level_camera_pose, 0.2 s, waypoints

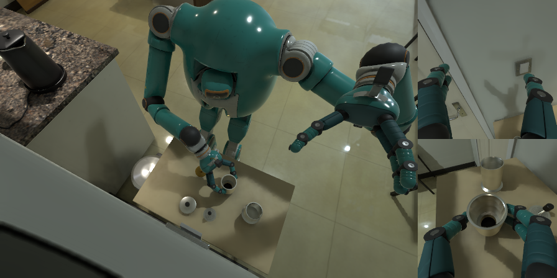R 60 781 227, 58 61 -54, -69 1 -73, 55, tips 0 -37 146, 12 36 147, -12 36 147. L 209 308 124, -53 7 -84, -80 29 53, 126, tips 0 75 145, 12 -74 147, -12 -74 147. Base. Camera 835, -1 88 47, 100 2 0
R515695307558561446431501427055t500500500i500500500m500500500 L552577281447507416420529553126t500500500i500500500m500500500 B500500500

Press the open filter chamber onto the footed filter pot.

R515695307558560446431501427040t500505499i500497499m500496499
